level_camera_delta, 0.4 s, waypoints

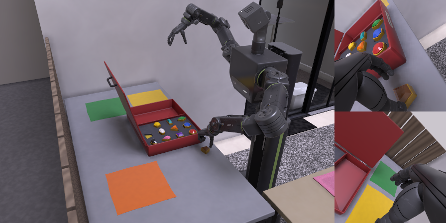R 55 512 1681, 0 100 0, -96 0 -27, 81, tips 13 -10 103, 18 89 104, 3 89 105, -11 90 102, -24 88 86. L 187 896 1199, 0 100 0, 58 0 -81, 49, tips 12 -9 105, 20 -70 105, 5 -71 105, -8 -34 55, -18 -33 50. Base. Camera 951, -1 51 86, 100 2 0

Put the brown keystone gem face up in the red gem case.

R500500500 L499536499500501500501t500499500i500500500m500501500r500500500l500500500 B500500500
